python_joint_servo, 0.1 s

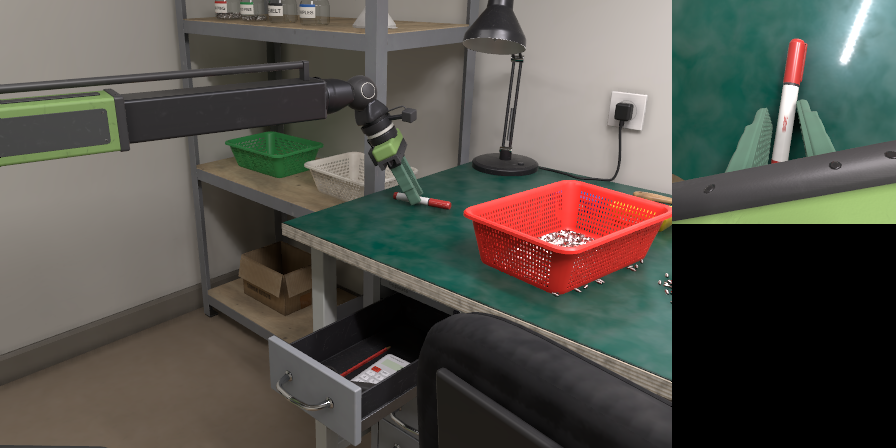R joints 59 373 -17 -66 48, 511 -886 274, -2 -48 -88, -98 20 -9, 29. Torso joints 494. Camera -849 -755 730, 93 3 -36, 3 -100 -1
arm.servo_j([1.023, 0.373, -0.293, -1.156, 0.832])
arm.gripper.move(0.029)
torso.move(0.494)

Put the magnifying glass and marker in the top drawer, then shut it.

arm.servo_j([1.024, 0.373, -0.282, -1.161, 0.814])
arm.gripper.move(0.026)
